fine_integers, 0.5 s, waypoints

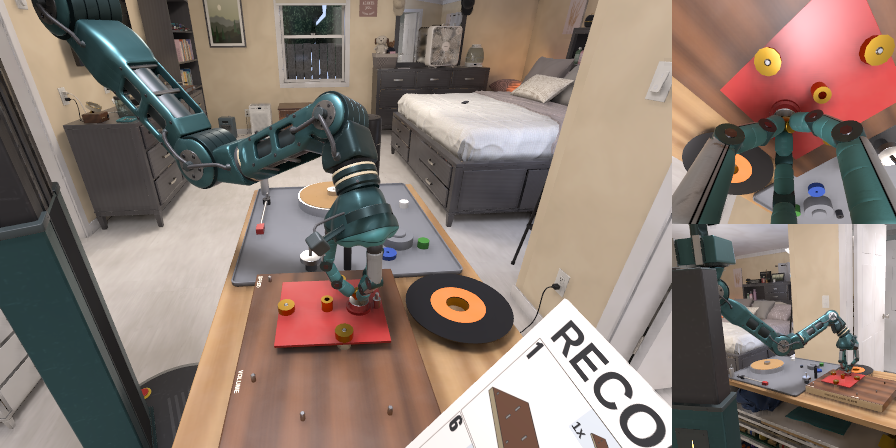R 348 -484 93, 0 -1 -100, 11 99 -1, 6, tips 0 -8 153, 13 8 152, -9 5 152. Base. Camera 115 -830 423, 43 77 -47, 87 -49 -1
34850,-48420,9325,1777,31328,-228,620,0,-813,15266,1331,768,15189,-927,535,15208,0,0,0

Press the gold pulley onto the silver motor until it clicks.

34986,-48614,9159,1776,31316,-256,0,0,-112,14955,533,270,14904,-327,235,14908,-5,0,-3
